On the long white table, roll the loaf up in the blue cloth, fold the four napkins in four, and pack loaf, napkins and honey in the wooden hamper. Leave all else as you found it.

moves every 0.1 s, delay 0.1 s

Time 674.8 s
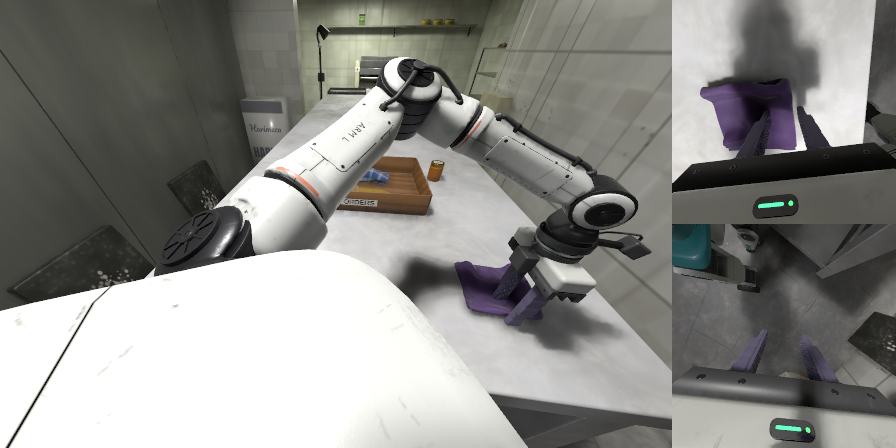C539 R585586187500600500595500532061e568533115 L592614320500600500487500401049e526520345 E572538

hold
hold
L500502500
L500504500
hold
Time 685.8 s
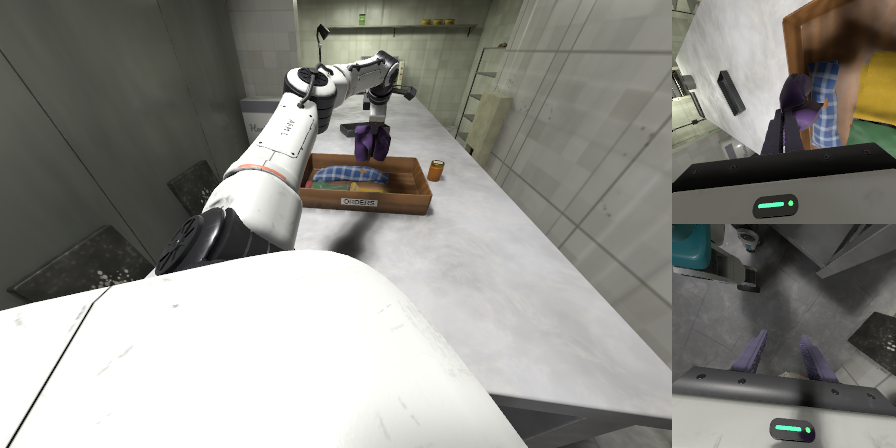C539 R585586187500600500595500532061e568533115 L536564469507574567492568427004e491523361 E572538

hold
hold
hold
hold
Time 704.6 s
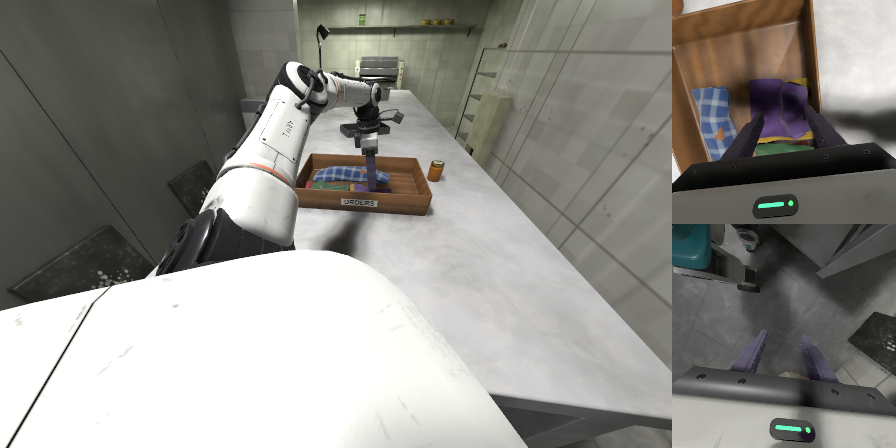C539 R585586187500600500595500532061e569533115 L533595428514599503489505401077e486521361 E572538

L497479497506499508500
L497480498506500508500
L498488499503500505500
hold
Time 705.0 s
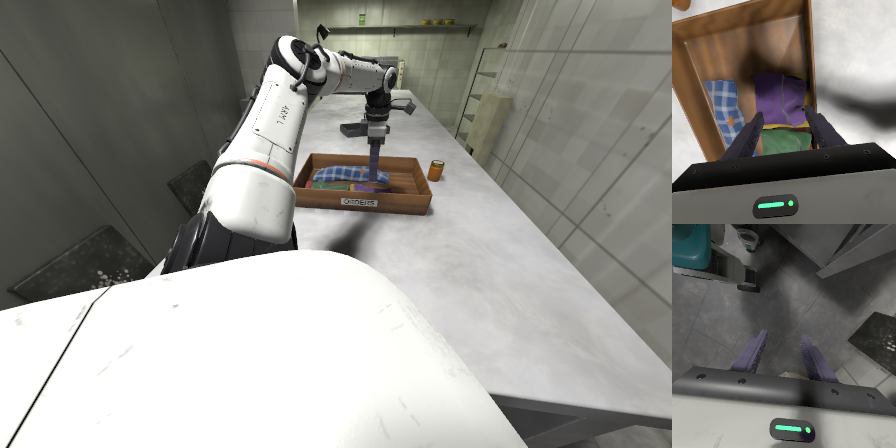C539 R585586187500600500595500532061e569533115 L532585427502599512489513401077e486513358 E572538

hold
hold
B500500499
B500500493
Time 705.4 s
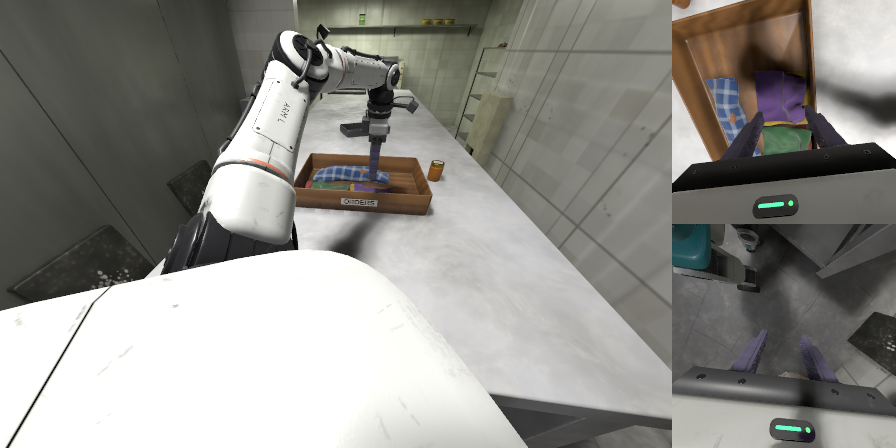C539 R585586187500600500595500532061e569533115 L532584427501599513489513401077e487513358 E572538

B500500480
L501500499 B500500466
R500500499 L502499499 B500500453
L502499499 B500500443
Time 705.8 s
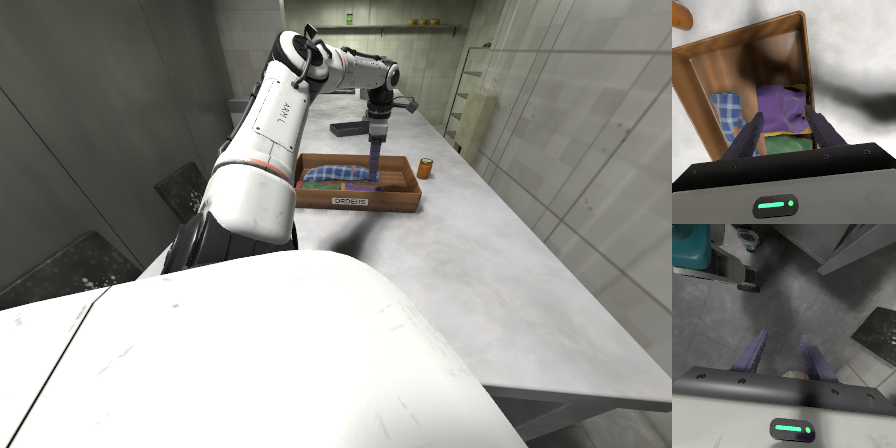C539 R585586187500600500595500532061e569533115 L532585427501599512489512401077e487513358 E572538

R500500499 B500500435
L501500500 B500500430
B500500427
B500500428
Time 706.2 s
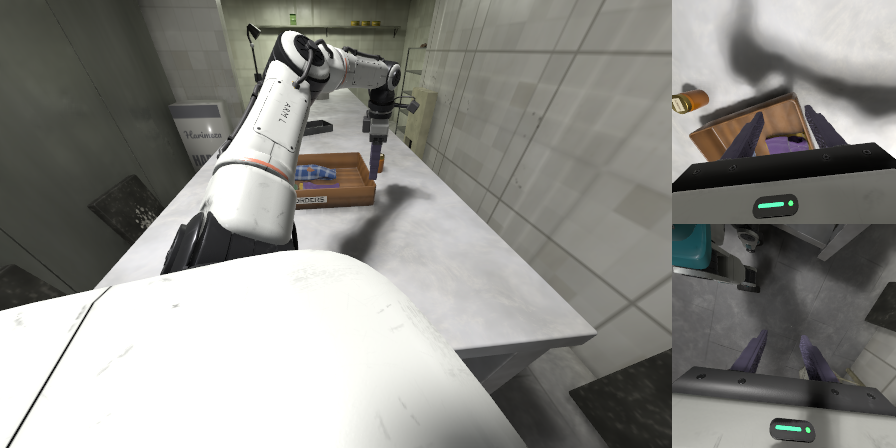C539 R585586186500600500595500532061e568533114 L532585427501599512489512401077e487513358 E572538

B500500433
B500500440
B500500448
B500500459
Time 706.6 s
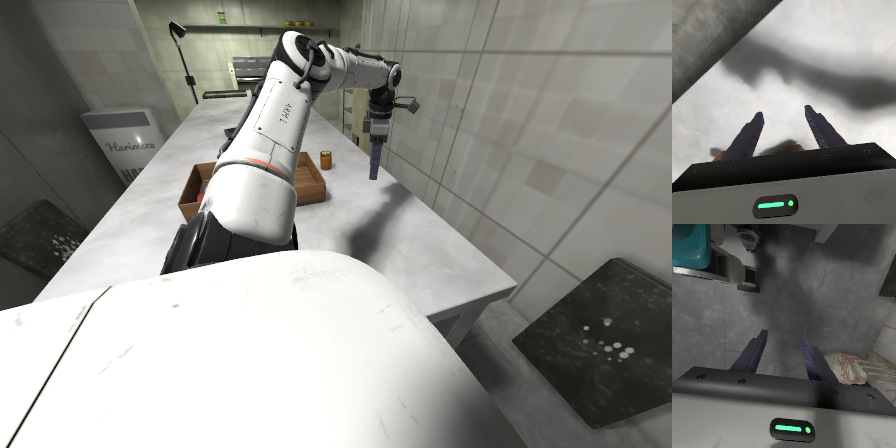C539 R585586187500600500595500532061e568533114 L532584427500599513489512401077e487513358 E572538

L499500500 B500500473
R500500501 B500500487
L498500501 B504500499
R500500501 B515500508
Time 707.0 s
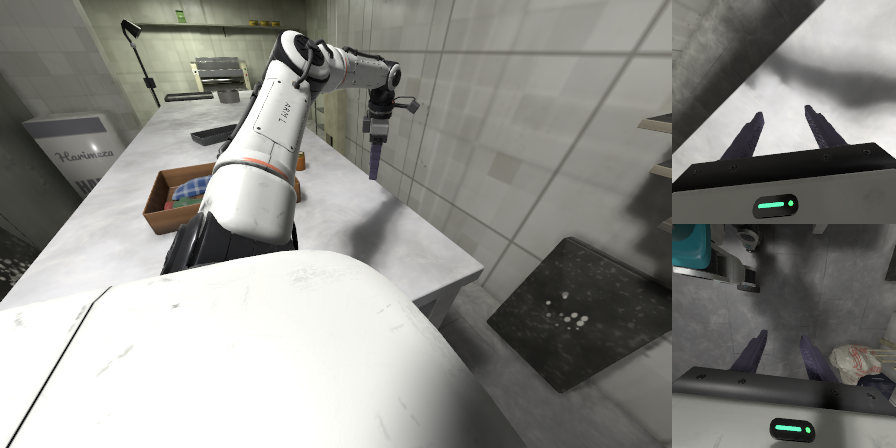C539 R585586187500600500595500532061e568533115 L532584427501599513489513401077e487512358 E572538

L500501501 B528500515
B540501520
B550501524
R501500501 L500501501 B557501527
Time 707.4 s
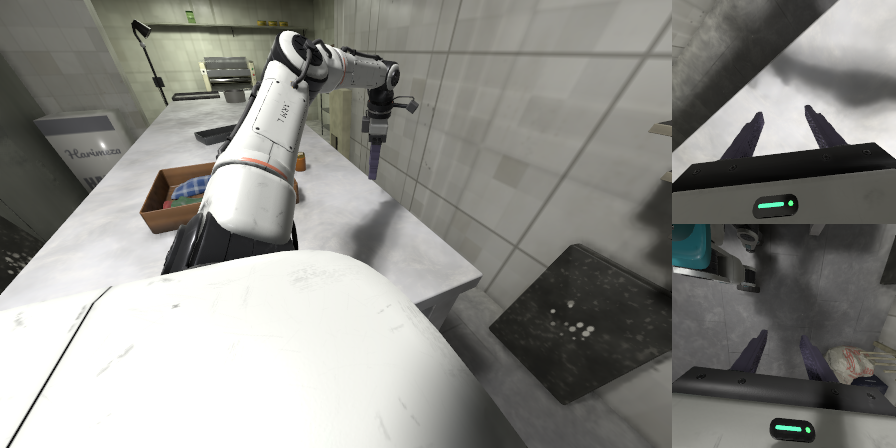C539 R585586187500600500595500532061e569533115 L532584427501599513489513401077e487513358 E572538

B561502529
L500501500 B562502530
B559502529
B553501527
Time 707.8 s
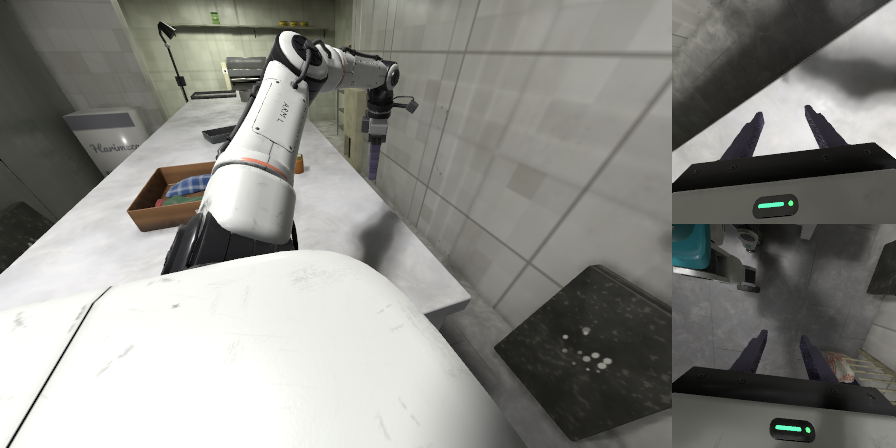C539 R585586187500600500595500532061e568533115 L532584427501599513489513401077e486513358 E572538

B546501523
B536501518
L500499500 B523500512
B510500505
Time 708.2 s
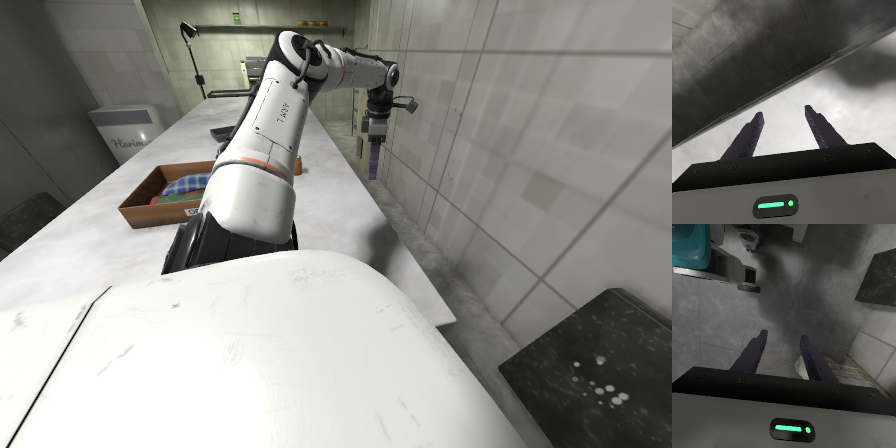C539 R585586187500600500595500532061e568532115 L531585427501599513489513401077e486513358 E572538

hold
hold
L500500500
hold
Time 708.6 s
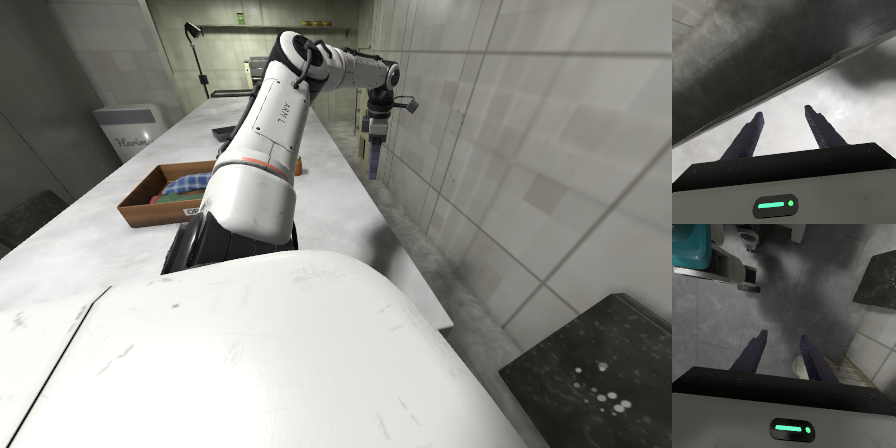C539 R585586187500600500595500532061e569533115 L532584427501599513489513401077e487513358 E572538

R500500500
hold
hold
hold
L490500506503505503500
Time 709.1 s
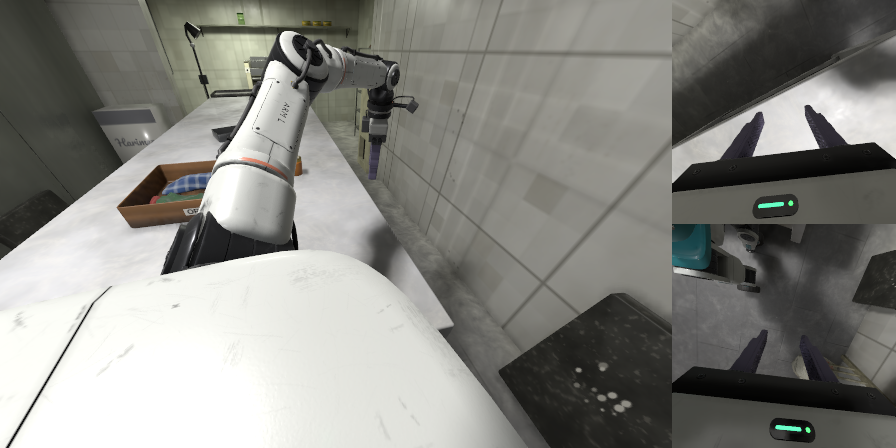C539 R585586187500600500595500532061e568533115 L532584427501599513489513401077e486513358 E572538

L479500512506510506500
L475500514506512506500
L475500514506512506503
L476500514507511506500
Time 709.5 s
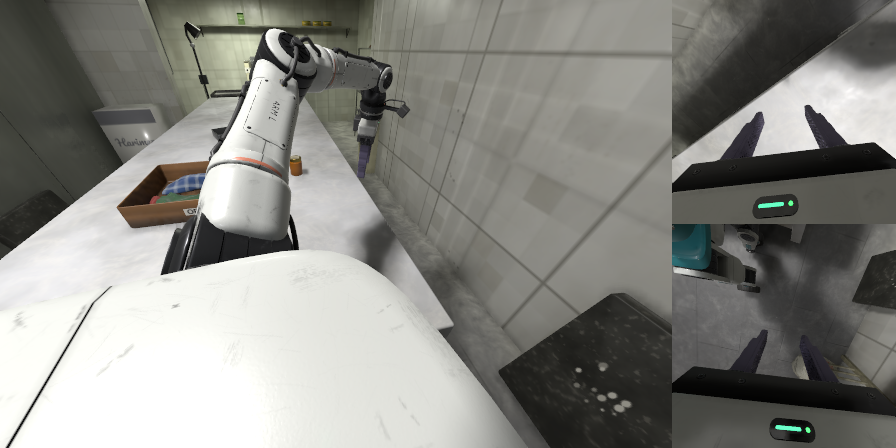C539 R585586187500600500595500532061e569533115 L523584432496598520474519405077e482512358 E572538

L475499514507511507500
L476499514507512507500
L476500514507512507500e483496497
L476499514507511507500
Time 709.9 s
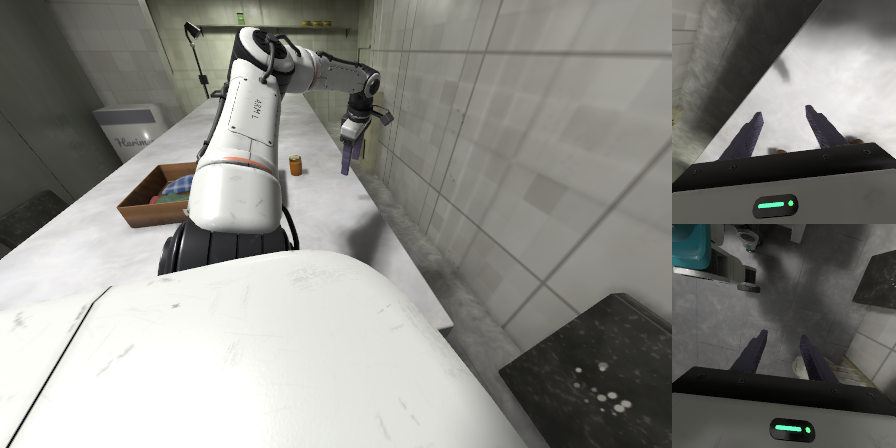C539 R585586187500600500595500532061e568533115 L512584438491594532455525414080e474512358 E572538

L476498514507511506500
L476499514507511506500
L477500515507511507503
L477500514507512507500
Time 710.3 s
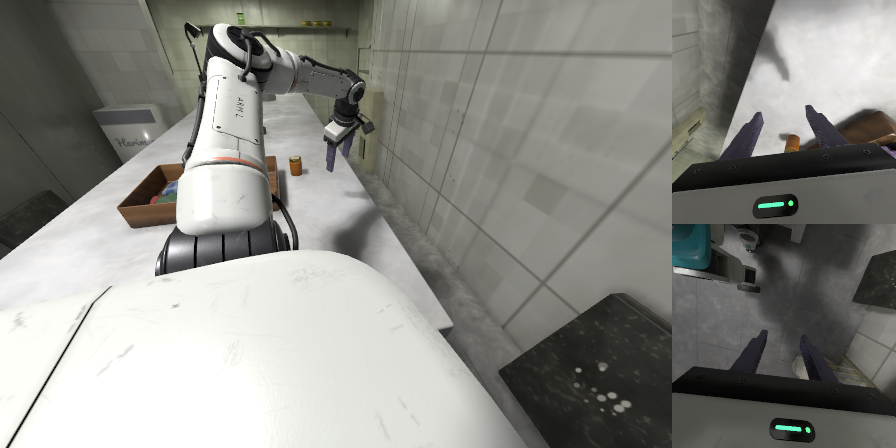C539 R585586187500600500595500532061e569533115 L502584444489589544439528426080e465511356 E572538

L477500514507511507500
L475501515507510508500
L474503516506509510504
L475504517506509510500e498497497
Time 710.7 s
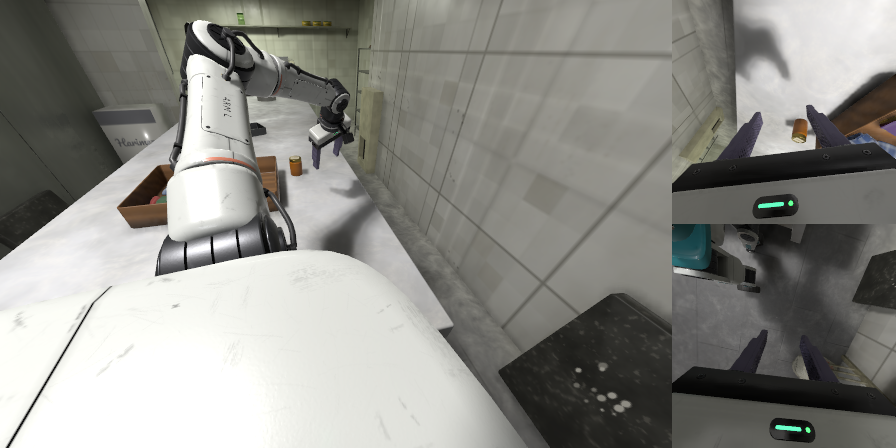C539 R585586187500600500595500532061e569533115 L491585450486583554424527441084e459510354 E572538

L475505517507509510500
L475505516507509510500
L475505516506508510500
L475505517506508510500
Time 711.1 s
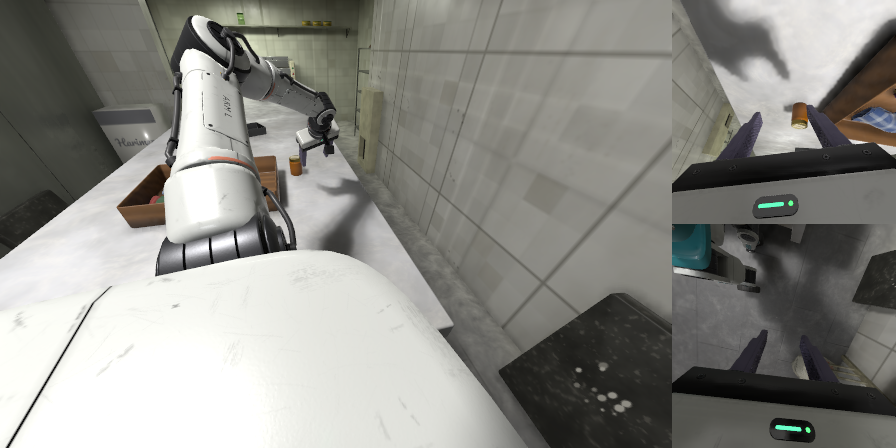C539 R585586187500600500595500532061e568533115 L480586458483575564413519454084e458509353 E572538

L475505517507509510503
L475504517507509510500
L475504516507509510500
L475505516507508510500
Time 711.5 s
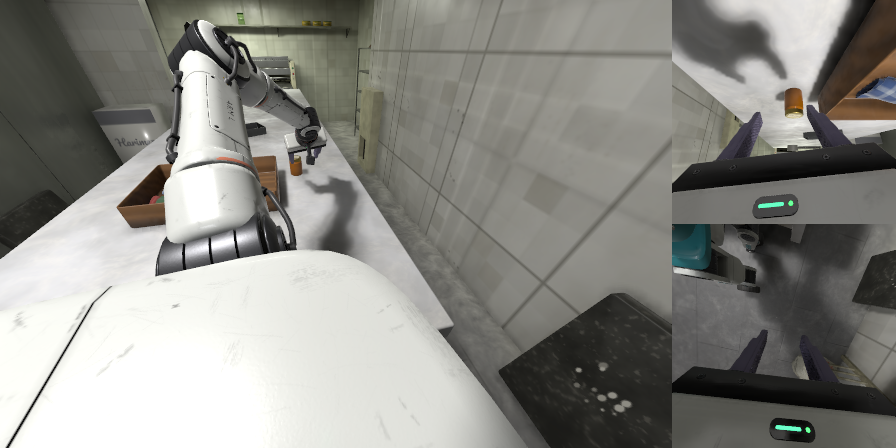C539 R585586187500600500595500532061e569533115 L469588465481565574406509468084e457510353 E572538

L477504515506508509500
L486502510504505506500
hold
hold
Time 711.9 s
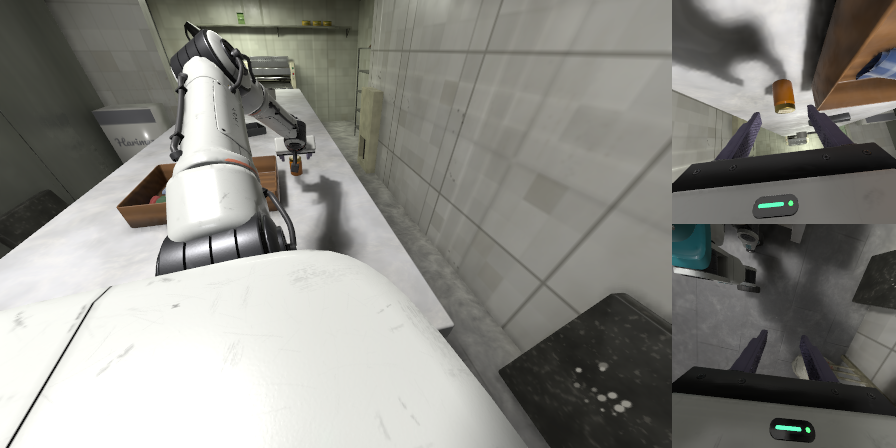C539 R585586187500600500595500532061e569533115 L461590470482557580403500478087e457512354 E572538

hold
hold
hold
L499504505500500500497
L498508511500500500496
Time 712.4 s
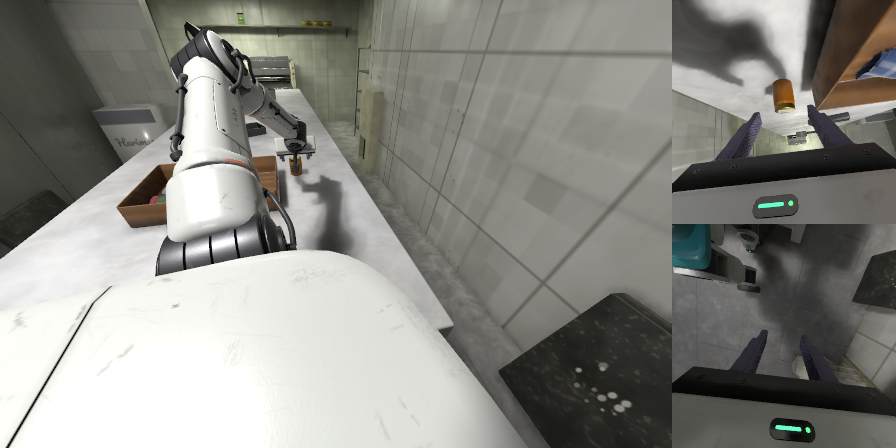C539 R585586187500600500595500532061e569533115 L461590470481557580403500477087e456512354 E572538

L497511513
L497510513
L497509512
L498508512500500500496
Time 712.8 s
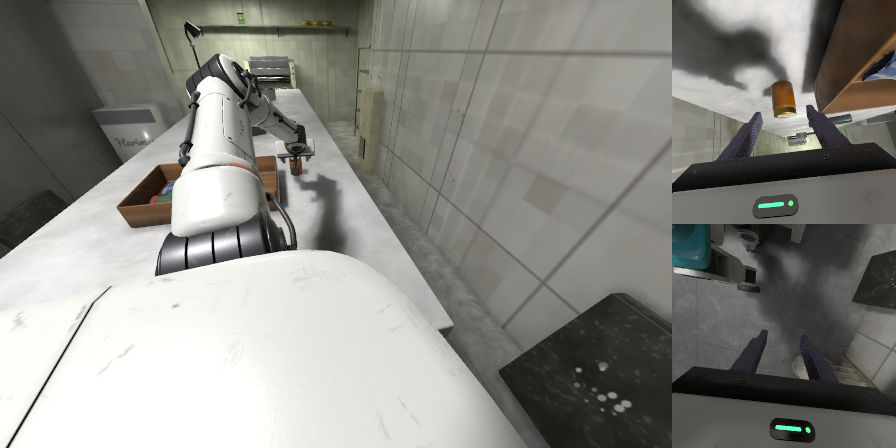C539 R585586187500600500595500532061e569533115 L459595476481558580403500477083e457519357 E572538

L498509513
L497509513
L497509513
L498509513501500501497
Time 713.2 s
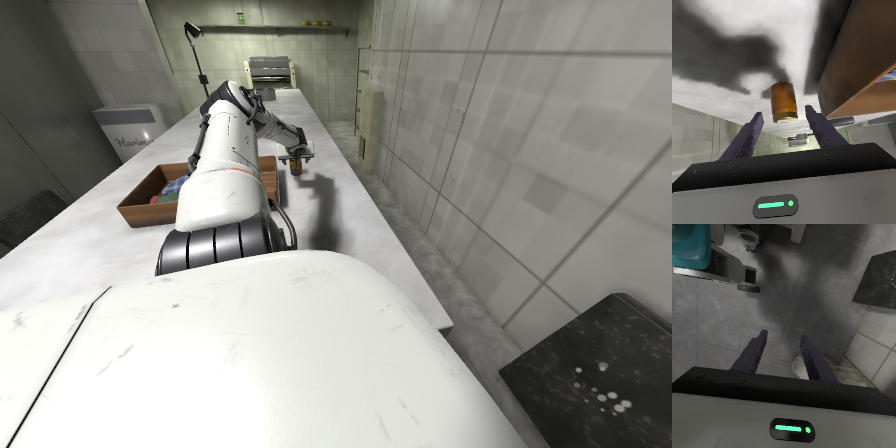C539 R585586187500600500595500532061e568533115 L458599481481558579403500477079e458528360 E572538

L498509513
L498508514
L497507514
L496508512
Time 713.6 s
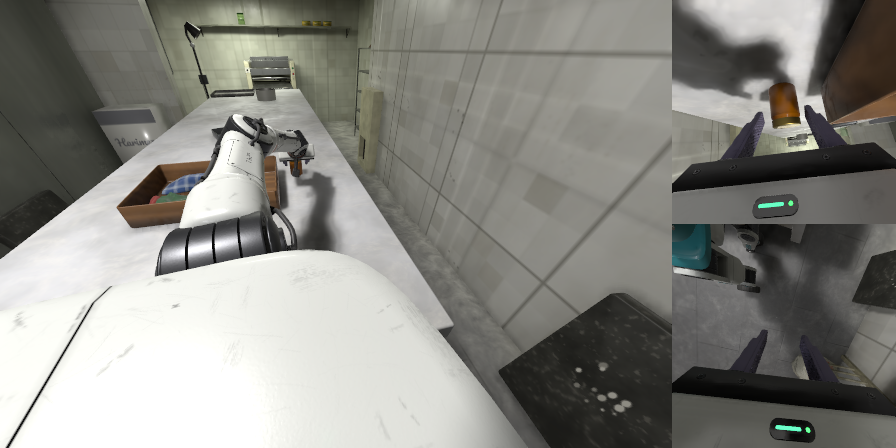C539 R585586187500600500595500532061e568533115 L457602487481558579403499477076e459541362 E572538

L497507507
hold
hold
hold
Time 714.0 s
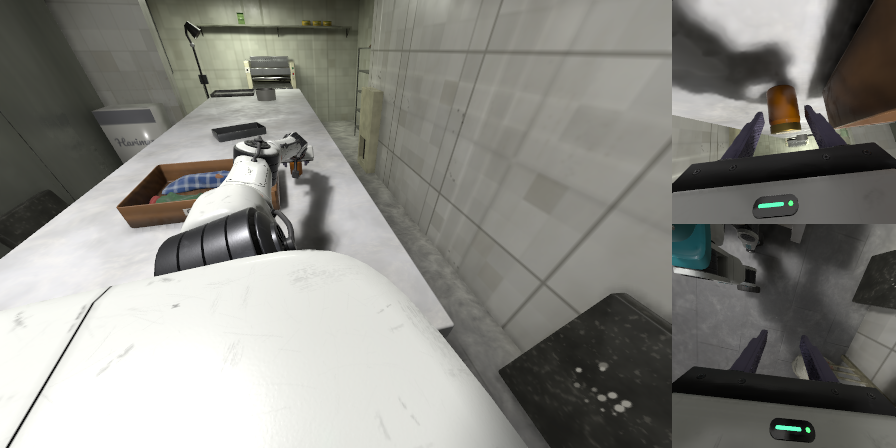C539 R585586187500600500595500532061e568533115 L456605489481557580403500477076e461552362 E572538

L500500500500500500494
hold
hold
L500500500500500500494
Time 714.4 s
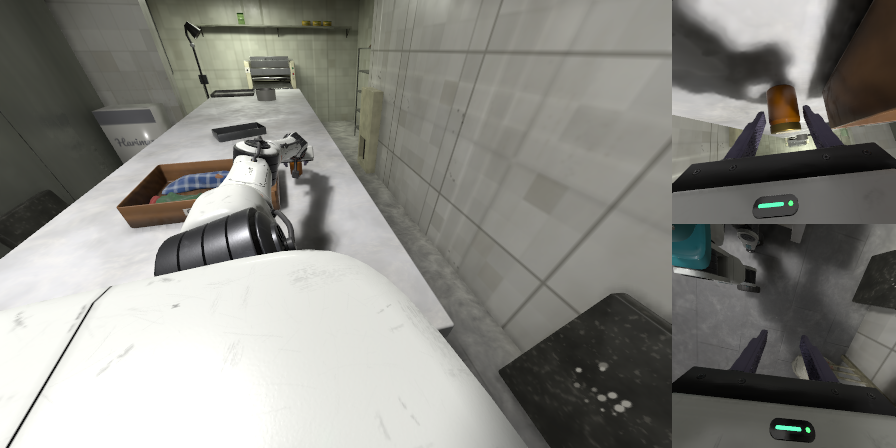C539 R585586187500600500595500532061e569533115 L456605489481557580403499477070e461552362 E572538

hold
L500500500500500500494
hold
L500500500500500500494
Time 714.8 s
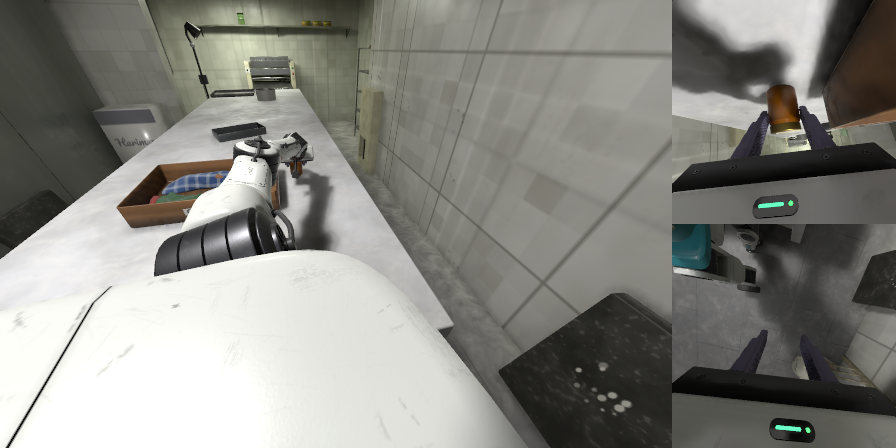C539 R585586187500600500595500532061e569533115 L456605489481557580403499477058e461552362 E572538

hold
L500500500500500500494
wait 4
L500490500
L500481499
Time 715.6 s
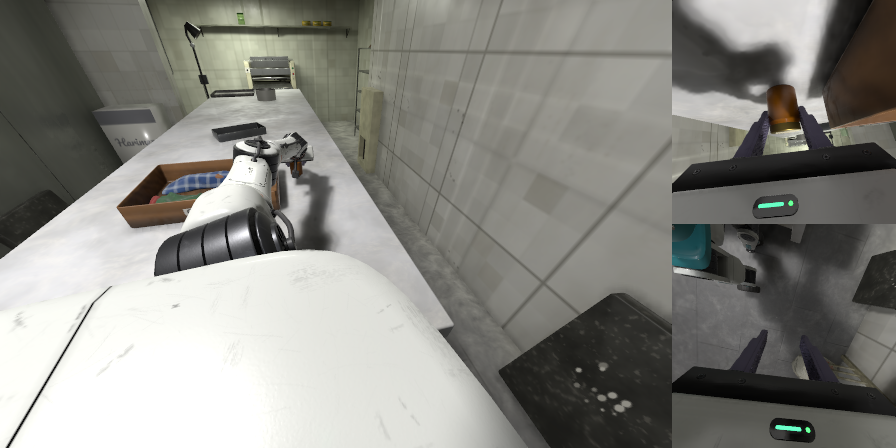C539 R585586187500600500595500532061e569533115 L456605489481557580403499477053e461552362 E572538

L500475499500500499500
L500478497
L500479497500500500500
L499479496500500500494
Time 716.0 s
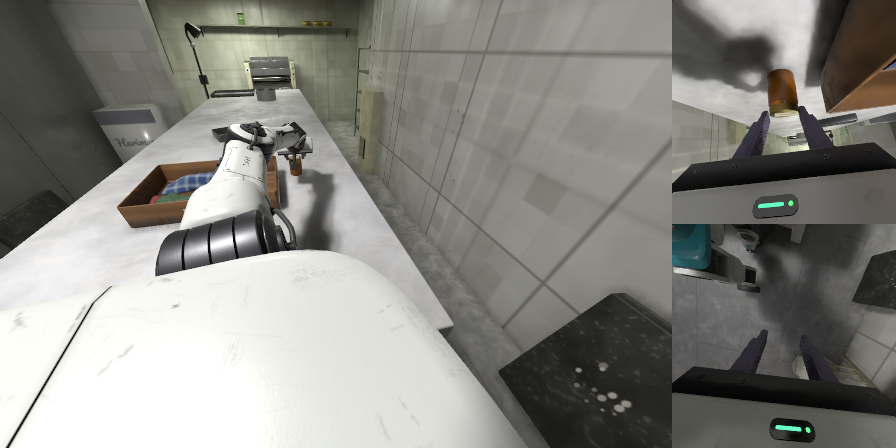C539 R585586187500600500595500532061e569533115 L456596489482557580403500477055e459543362 E572538

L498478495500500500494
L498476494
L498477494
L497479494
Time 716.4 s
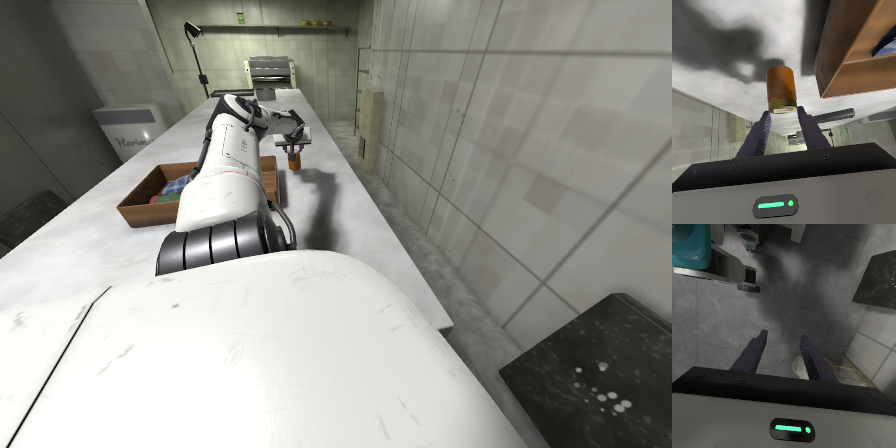C539 R585586187500600500595500532061e569532115 L456587487482558580403500478050e457531361 E572538

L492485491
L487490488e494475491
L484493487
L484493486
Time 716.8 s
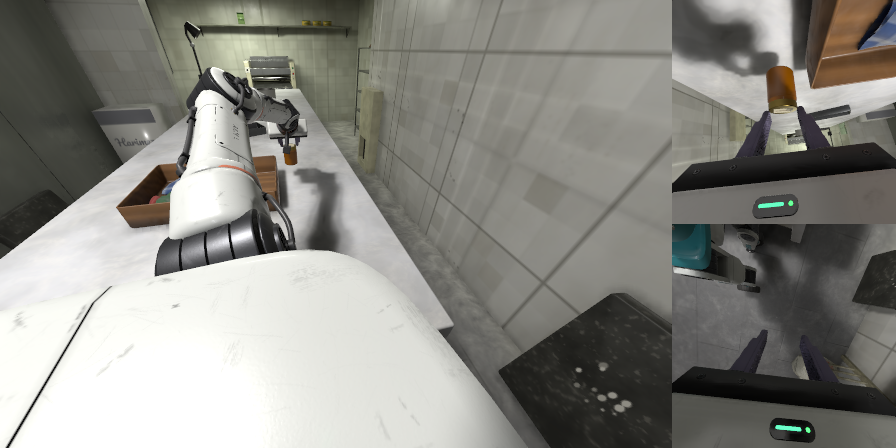C539 R585586187500600500595500532061e569533115 L453580483482557580403500478049e455522357 E572538

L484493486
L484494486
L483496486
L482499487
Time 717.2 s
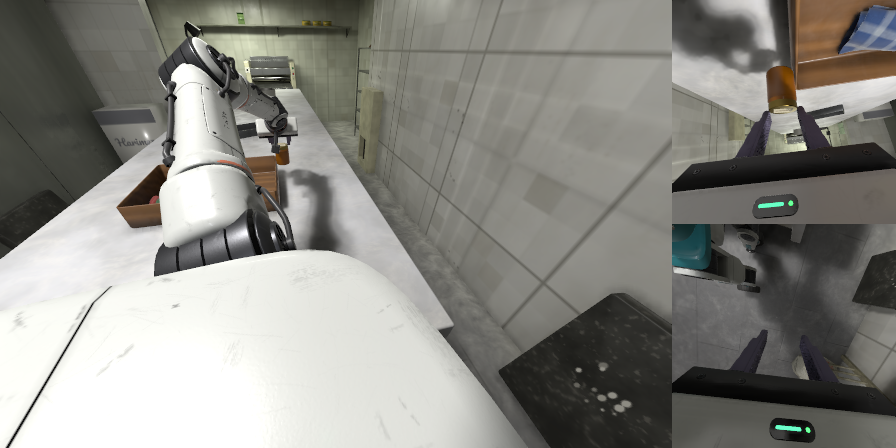C539 R585586187500600500595500532061e569533115 L446578477482557580402501478049e451513353 E572538

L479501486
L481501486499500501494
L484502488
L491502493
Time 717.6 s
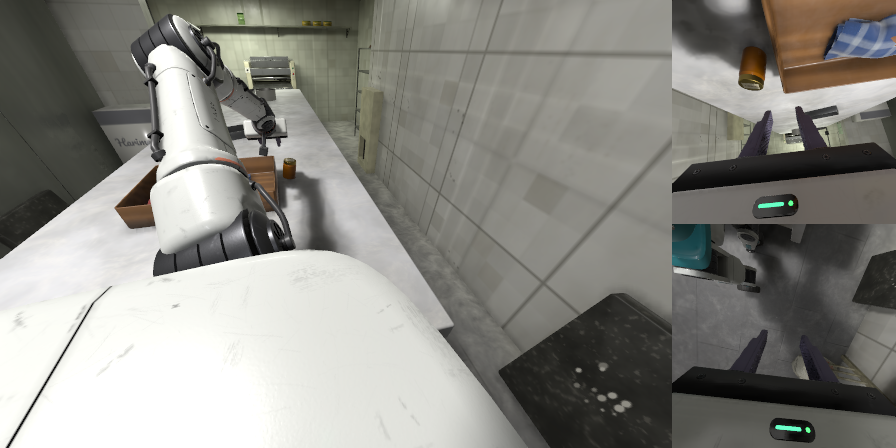C539 R585586187500600500595500532061e569533115 L438577471482557580402500478043e448508348 E572538

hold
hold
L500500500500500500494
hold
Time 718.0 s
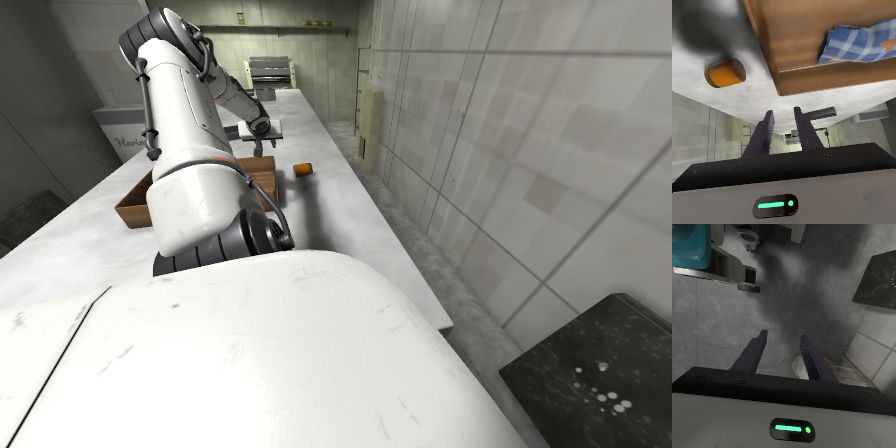C539 R585586187500600500595500532061e568533115 L435578469482558580402500478038e447507347 E572538

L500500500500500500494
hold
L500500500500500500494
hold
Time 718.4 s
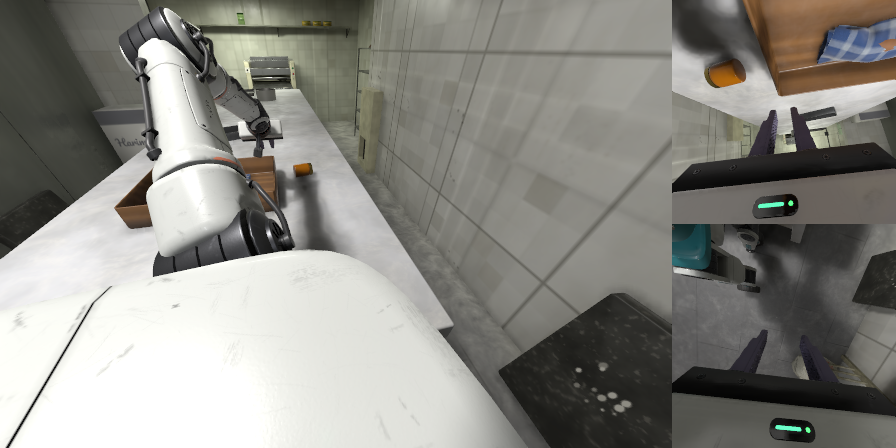C539 R585586187500600500595500532061e568533115 L435578469482558580402500478026e447507347 E572538

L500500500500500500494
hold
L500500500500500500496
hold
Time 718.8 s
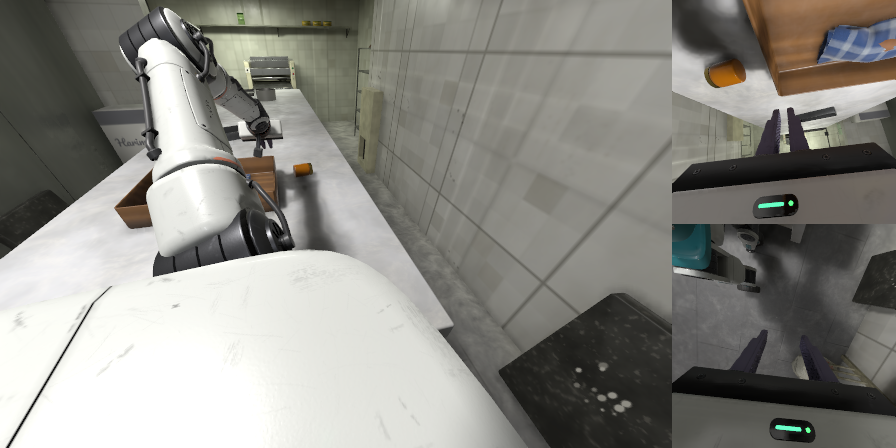C539 R585586187500600500595500532061e569533115 L435578469482558580402500478014e447507347 E572538

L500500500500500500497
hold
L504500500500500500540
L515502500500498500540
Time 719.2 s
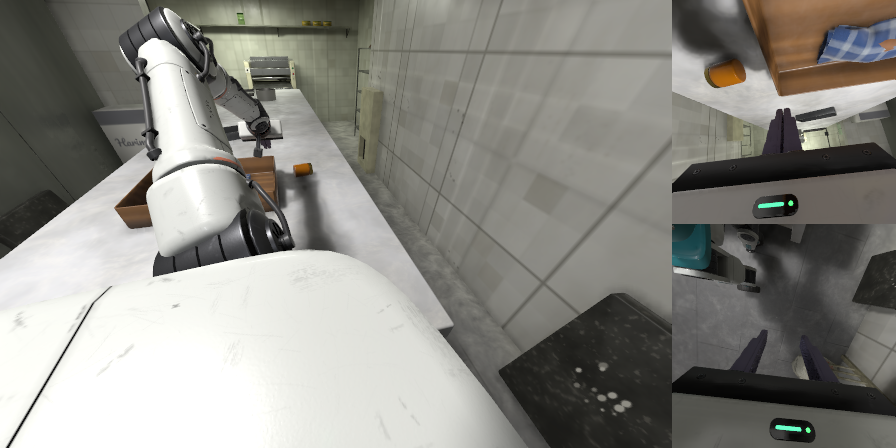C539 R585586187500600500595500532061e569533115 L435578469482558580402500478002e447507347 E572538

L525504500500497500540
L528505500500497500540
L529505500500497500540
L528505500500496500540
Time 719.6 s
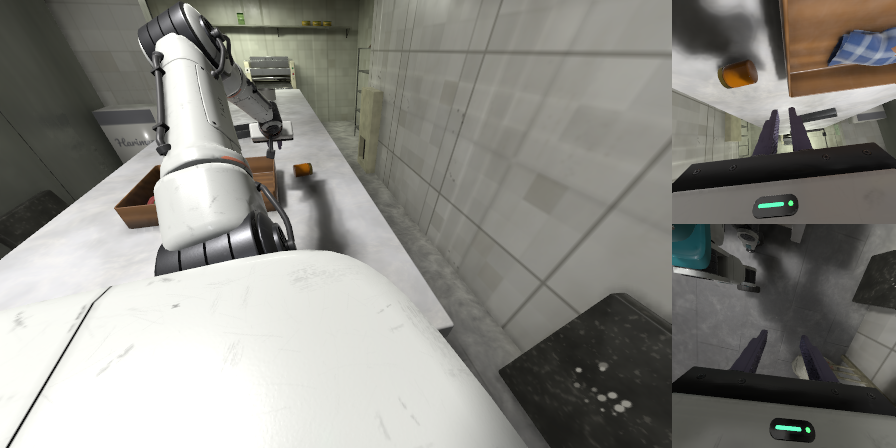C539 R585586187500600500595500532061e568533115 L444579469479558579403500474030e453506349 E572538

L528506499500496500540
L526509500500497500520
L523513501500497500507
L520519501500497500500
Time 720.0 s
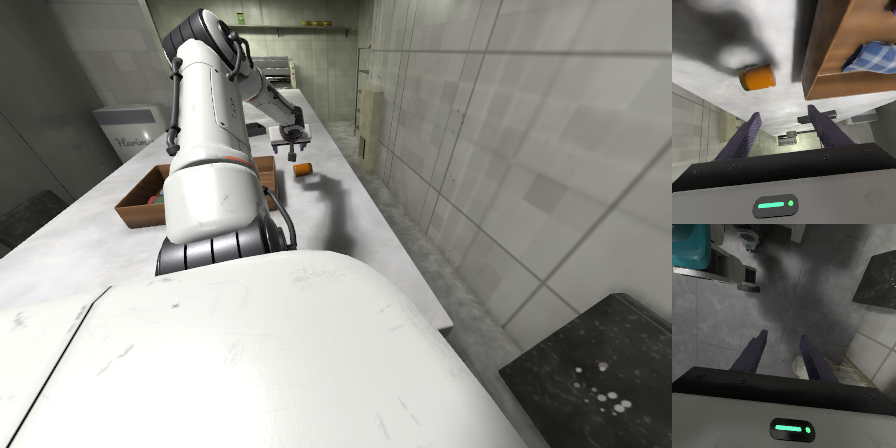C539 R585586187500600500595500532061e568533115 L457582469475558578405500469088e458508353 E572538

L518523501500498500506
L517524502501498500500
L517524502501497500505
L517524502500497500500
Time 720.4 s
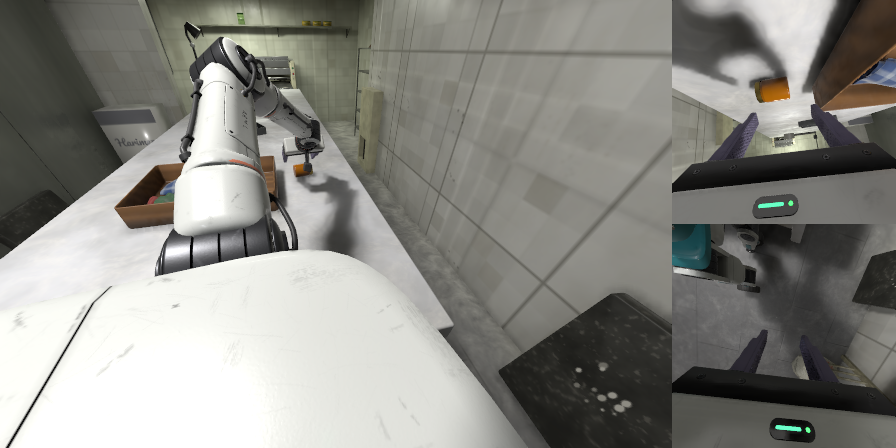C539 R585586187500600500595500532061e569533115 L465591470471557577406500465099e461515357 E572538

L514521501500498500500
L508511500
hold
hold
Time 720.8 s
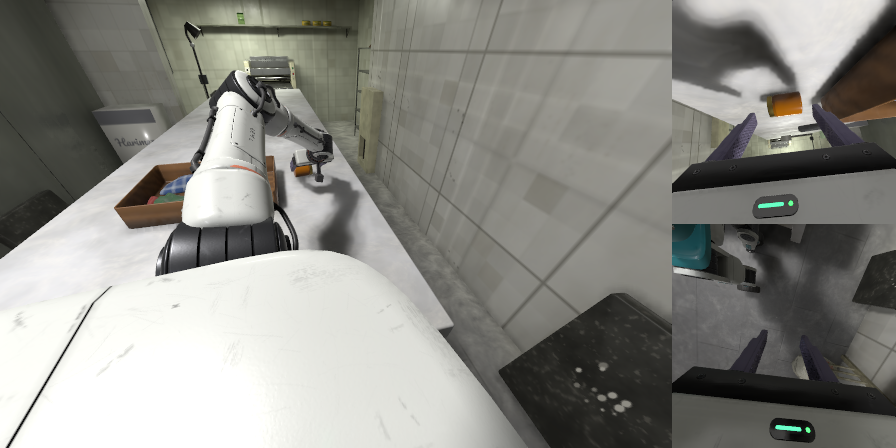C539 R585586187500600500595500532061e568533115 L470600470468557575408499461104e463524360 E572538

L500500501
L500501501
hold
L500501501
